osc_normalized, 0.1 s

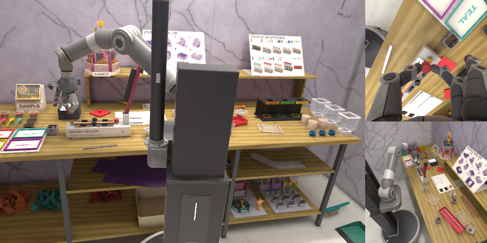R 410 613 169, 4 4 -100, 73 69 5, 19, tips 0 -22 174, 30 99 175, 0 21 177, -30 102 174. Base. Camera -1008 149 739, 91 -8 -40, -6 -100 7

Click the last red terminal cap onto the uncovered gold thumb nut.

[0.038, 0.009, -0.057, 0.005, 0.009, -0.105, 0.94, 0.000, 0.000, 0.000, 0.000, 0.000, 0.000, 0.000, 0.000, 0.000, 0.000, 0.000, 0.000, 0.000, 0.000, 0.000]
